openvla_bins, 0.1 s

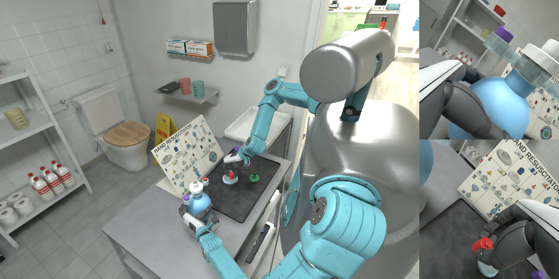R 105 164 1094, 7 82 57, -84 -26 48, 15, tips 15 31 124, 24 61 125, 7 62 125. L -52 276 979, 21 -42 88, 98 6 -20, 96, tips 16 13 123, 21 -97 125, 5 -101 125. Base. Camera 936, -7 -82 -57

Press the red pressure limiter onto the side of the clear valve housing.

118 120 114 127 122 123 2 128 128 128 128 128 128 128 128 128 128 128 128 128 128 128 219 128 128 128 128 128 128 128 128 128 128 128 128
